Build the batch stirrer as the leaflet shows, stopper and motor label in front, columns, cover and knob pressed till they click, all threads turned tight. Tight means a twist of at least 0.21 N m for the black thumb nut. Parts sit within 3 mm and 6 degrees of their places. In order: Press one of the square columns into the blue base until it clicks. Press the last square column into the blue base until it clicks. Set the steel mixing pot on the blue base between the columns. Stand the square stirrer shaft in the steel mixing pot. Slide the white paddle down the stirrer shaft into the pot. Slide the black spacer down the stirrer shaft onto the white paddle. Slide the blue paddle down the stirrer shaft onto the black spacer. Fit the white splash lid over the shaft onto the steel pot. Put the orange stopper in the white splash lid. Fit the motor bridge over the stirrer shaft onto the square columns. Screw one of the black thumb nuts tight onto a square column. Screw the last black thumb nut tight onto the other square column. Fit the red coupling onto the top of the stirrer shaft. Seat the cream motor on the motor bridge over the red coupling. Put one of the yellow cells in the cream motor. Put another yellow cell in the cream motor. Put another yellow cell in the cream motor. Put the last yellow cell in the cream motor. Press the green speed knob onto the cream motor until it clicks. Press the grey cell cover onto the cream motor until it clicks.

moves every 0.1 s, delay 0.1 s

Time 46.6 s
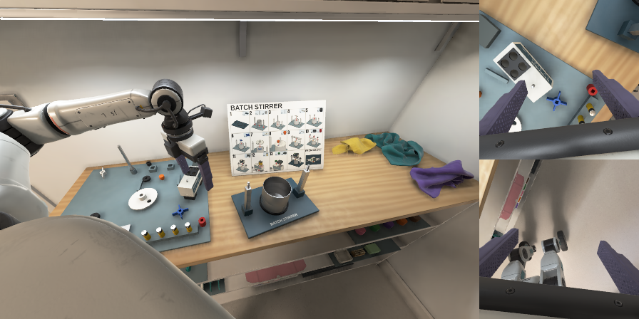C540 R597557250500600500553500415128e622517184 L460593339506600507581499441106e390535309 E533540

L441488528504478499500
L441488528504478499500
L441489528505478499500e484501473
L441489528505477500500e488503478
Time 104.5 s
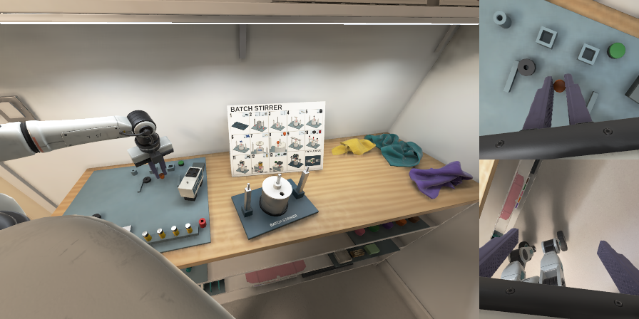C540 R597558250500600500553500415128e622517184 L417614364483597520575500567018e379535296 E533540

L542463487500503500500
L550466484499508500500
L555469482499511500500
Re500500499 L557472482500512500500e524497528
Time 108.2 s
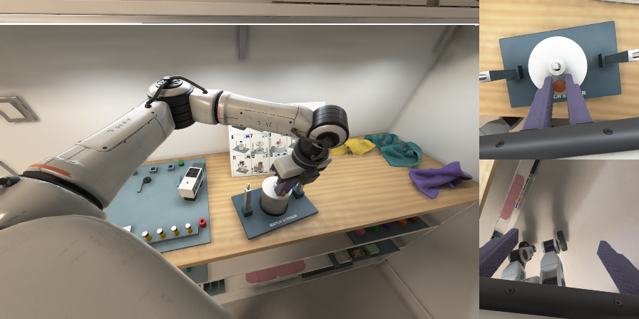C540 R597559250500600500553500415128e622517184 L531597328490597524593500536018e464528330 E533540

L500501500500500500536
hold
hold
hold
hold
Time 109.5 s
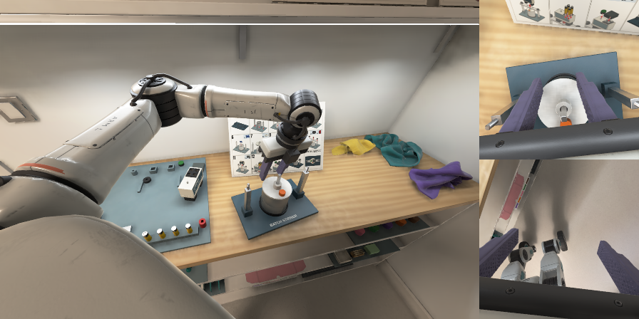C540 R597559250500600500553500415128e622517184 L523595346490597524593501536054e456528332 E533540

L454498506502485500500
L442500494503477501500
L437501486503471502500
L435503481503467503500e461500495
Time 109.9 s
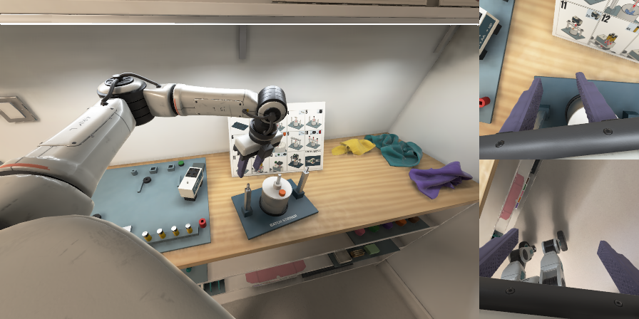C540 R597559250500600500553500415128e622517184 L502594347484596524581499559054e440528332 E533540

L434504477502465504500e460499492
L435504475501465504500
L435504474501466505500
L436505472500466505500
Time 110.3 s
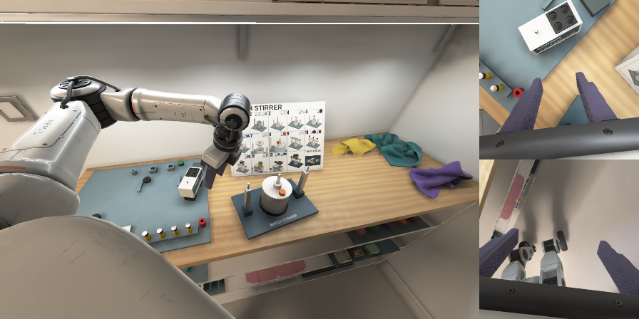C540 R596558250500600500553500415128e622517184 L473595337470594515541499591054e421528328 E533540

L437507471500465505500
L438509471500466505500
L438510471499468505500
L439512472498475504500
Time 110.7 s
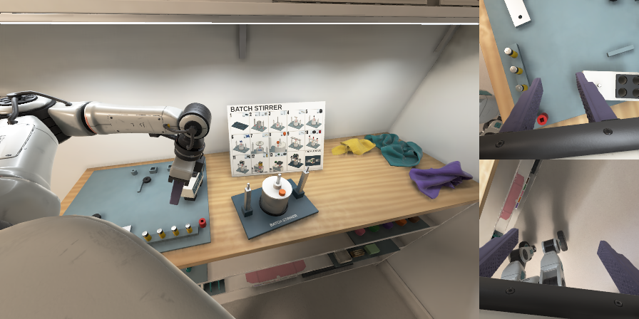C540 R597558250500600500553500415128e622517184 L445599325461592497491499600054e400532318 E533540

L440514475499486502500
L440514477500495501500
L440514478500499501500
L440515478
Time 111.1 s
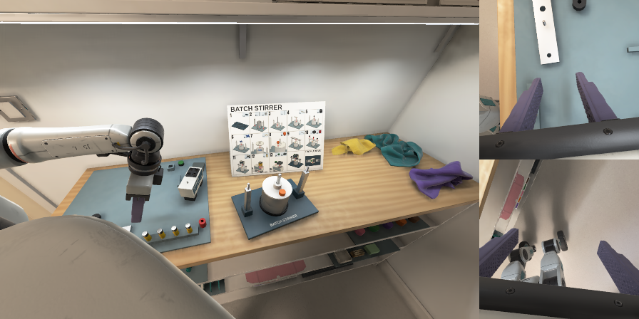C540 R597558250500600500553500415128e622517184 L418605314461591489472500596054e379536295 E533540

L440515479e478488429
L442513480e487482435
L447510481e494484441
L459509482e499489453
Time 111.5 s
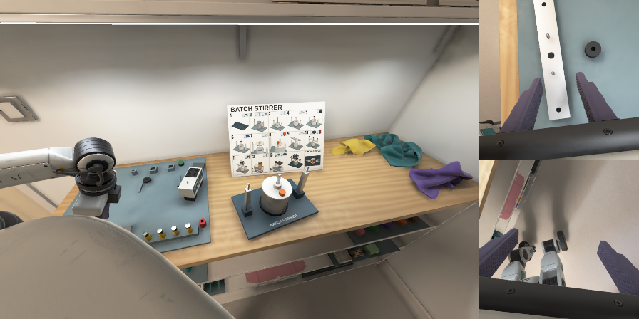C540 R597558250500600500553500415128e622517184 L392611304460591488472500596054e368533264 E533540

L471506486e502494468
L483503492
L494502497
hold
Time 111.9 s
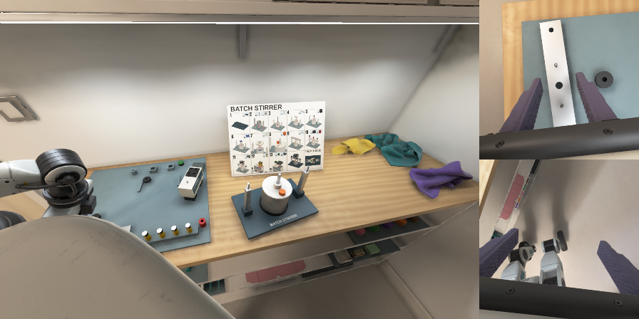C540 R596558250500600500553500415128e622517184 L381613299460591488472500596054e368529248 E533540

L500500500
hold
L500504500
L500511499500499500500
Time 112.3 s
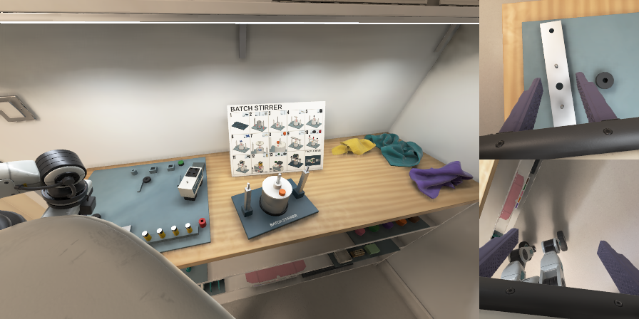C540 R597558250500600500553500415128e622517184 L381614299460591489472500596054e368528248 E533540

L500515499
L500516499
L500513499500500501500
L500506500
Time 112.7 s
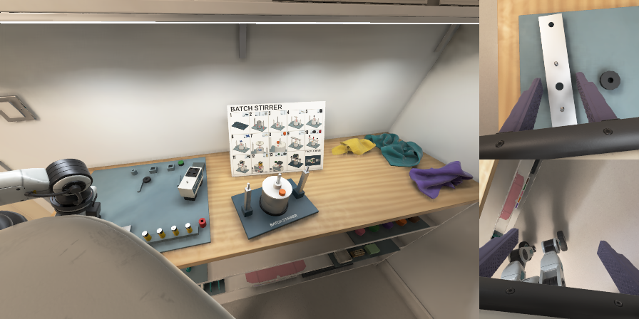C540 R597558250500600500553500415128e622517184 L381620298460591488471500596054e368529251 E533540

hold
hold
hold
L500500500500500500460
L500500500500500500460
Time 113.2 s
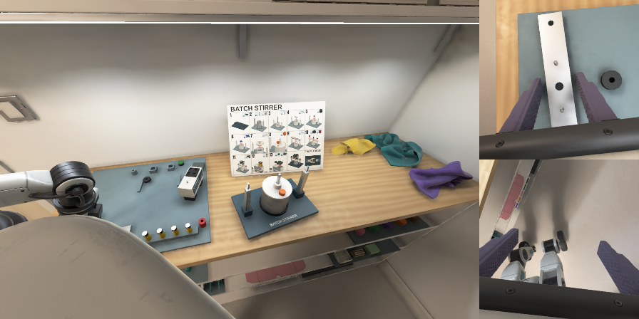C540 R597558250500600500553500415128e622517184 L381621298459590488471500596054e368529252 E533540

L500500500500500500460
L500500500500500500460
L500500500500500500490
L500500500500500500490
L501495501500500500490
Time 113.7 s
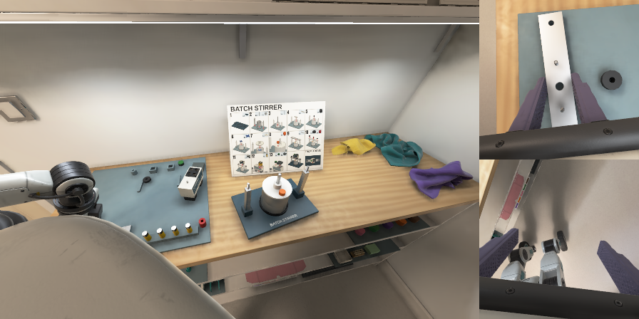C540 R597558250500600500553500415128e622517184 L381621298459590488471500596040e368529252 E533540

L503486503e500502497
L510479509e499504504
L522474520e499507524
L533474530500502500500e501505543
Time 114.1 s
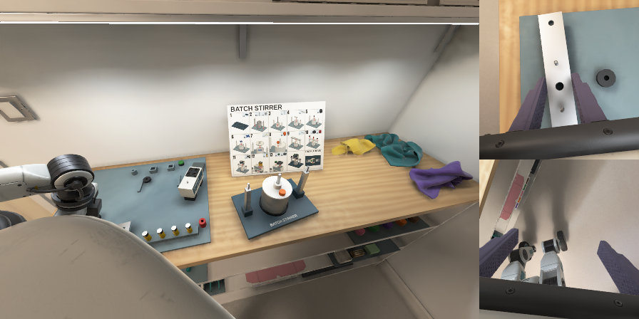C540 R597558250500600500553500415128e622517184 L383616300459591488471500596040e368530252 E533540

L542477536500506500500e507501559
L547479538500515500500e512504561
L549481539500528500500e515508555
L551483538500538500500
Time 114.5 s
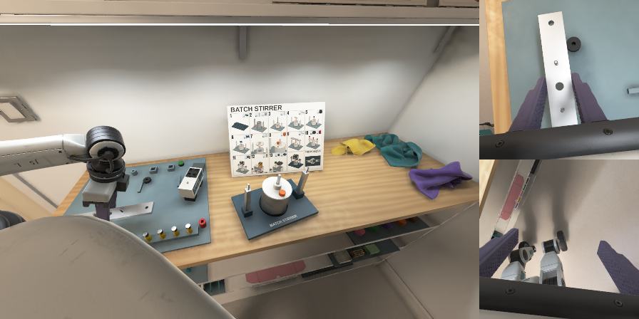C540 R597559250500600500553500415128e622517184 L401606315458590493483500598040e370532275 E533540

L555483536500544500500
L557484533500547500500
L559484531500547499500
L561485527500547499500
